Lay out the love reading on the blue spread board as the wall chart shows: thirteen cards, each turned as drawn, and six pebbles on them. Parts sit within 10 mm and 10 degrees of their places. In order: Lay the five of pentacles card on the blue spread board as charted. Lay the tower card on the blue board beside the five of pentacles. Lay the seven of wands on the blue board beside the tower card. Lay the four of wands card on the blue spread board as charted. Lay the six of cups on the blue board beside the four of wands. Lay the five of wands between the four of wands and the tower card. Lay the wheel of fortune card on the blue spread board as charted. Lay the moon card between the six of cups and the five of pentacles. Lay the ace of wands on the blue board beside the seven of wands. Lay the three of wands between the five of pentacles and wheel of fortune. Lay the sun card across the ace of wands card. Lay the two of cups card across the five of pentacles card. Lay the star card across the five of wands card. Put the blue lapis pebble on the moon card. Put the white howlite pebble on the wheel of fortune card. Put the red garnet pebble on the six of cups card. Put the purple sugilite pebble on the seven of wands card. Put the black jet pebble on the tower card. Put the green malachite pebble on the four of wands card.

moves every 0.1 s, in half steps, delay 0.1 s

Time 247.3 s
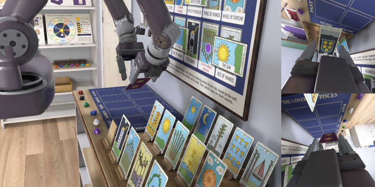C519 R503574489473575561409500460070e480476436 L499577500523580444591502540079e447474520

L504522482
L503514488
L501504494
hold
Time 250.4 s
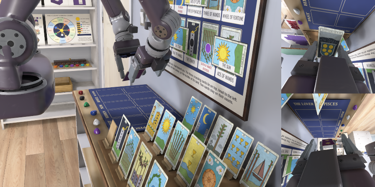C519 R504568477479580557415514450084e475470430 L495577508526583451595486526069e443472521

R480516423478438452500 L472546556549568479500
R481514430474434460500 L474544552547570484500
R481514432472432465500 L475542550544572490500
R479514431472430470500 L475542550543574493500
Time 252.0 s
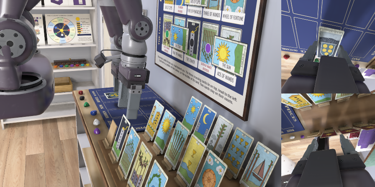C519 R493581436490599497532500405076e466465427 L481607537500600500532499405069e453486526

hold
R496508498 L498516499
R495518498501498498500 L497534501502500501500
R496520498 L497544501
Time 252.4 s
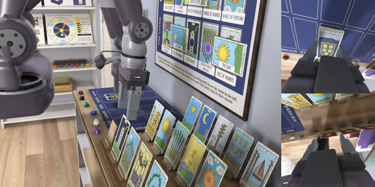C519 R493584436490599497533500406076e467466427 L481611538500600500532500405069e455489526

R498514499 L498542499
R498508499 L498526499
R496504498 L498508499
hold
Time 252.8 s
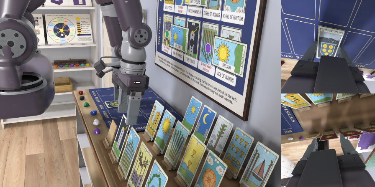C519 R493586436490599497533500406076e469467428 L481617538500600500532500405069e457494527

hold
hold
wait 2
R496512500
R494524499
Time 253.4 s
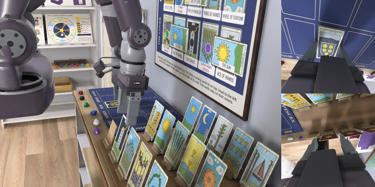C519 R492586436490599497533500406076e469467428 L481617538500600500532500405069e457494527

R496518498
R498508499
hold
hold
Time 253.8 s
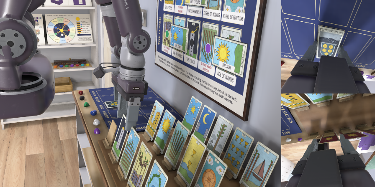C519 R492590436490599497533500406076e471470429 L481617538500600500532500405069e457494527

R498498499500500500493 L498498499500500500504
hold
hold
hold
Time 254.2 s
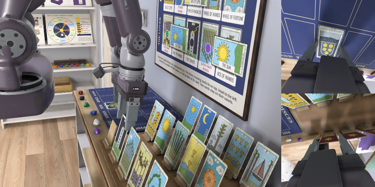C519 R492590436490599497533500406070e471470429 L481617538500600500532500405073e457494527

hold
hold
R498498499499500502500 L498498499499500502500
hold
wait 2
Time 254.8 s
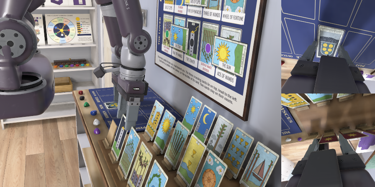C519 R492590436489599496533500406070e472470429 L481617538499600500532500405073e457494527

R498488499501500498500 L498484499501500498500
R498476499 L499466497500496496500
R491462496 L507444484493478492500
R480450495501504498500 L514432469486458492505
